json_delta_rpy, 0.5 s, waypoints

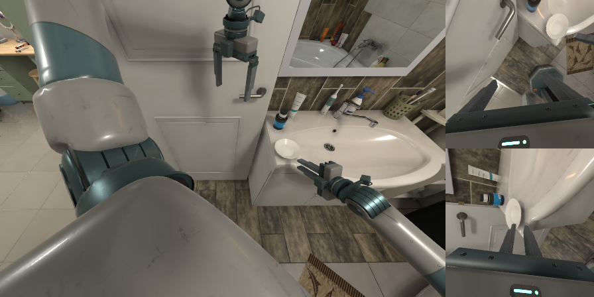R 588 43 913, 43 71 -56, -29 -48 -83, 22. L 486 379 1173, 0 0 -100, 0 -100 0, 128. Camera 105 53 1479, 43 42 -80, 70 -71 0

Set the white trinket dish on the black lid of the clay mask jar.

{"right": {"position": {"x": 30.4, "y": 23.5, "z": -27.5}, "rotation": {"roll": 0.0, "pitch": 0.1, "yaw": 0.5}}, "left": {"position": {"x": 0.1, "y": 0.2, "z": 0.0}, "rotation": {"roll": 0.0, "pitch": -0.1, "yaw": 0.0}}}
